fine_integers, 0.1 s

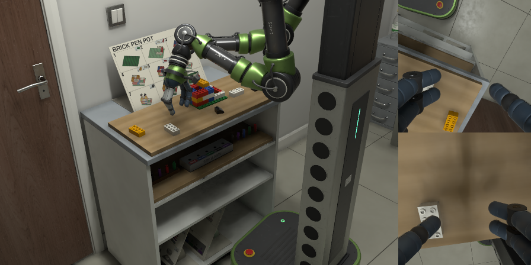R 459 212 106, -1 -5 -100, -18 -98 5, 52, tips 0 -35 145, 12 34 146, -12 34 146. L 311 354 205, 0 0 -100, -17 99 0, 53, tips 0 36 145, 12 -34 146, -12 -34 146. Base. Camera -683 1331 930, 58 -63 -51, -75 -66 -3
45877,21180,10588,30762,-2747,-84,5247,0,-3529,14499,1152,3427,14623,-1151,3429,14622,31074,35392,20453,-2602,31298,7,5294,0,3597,14526,1151,-3391,14615,-1152,-3423,14638,0,0,0

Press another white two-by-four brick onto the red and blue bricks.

43716,27153,9694,30913,-2760,2,5292,0,-3505,14496,1151,3438,14618,-1151,3440,14617,31066,35430,20426,-2602,31294,1,5341,0,3622,14529,1152,-3377,14609,-1151,-3438,14635,-5,-3,-3
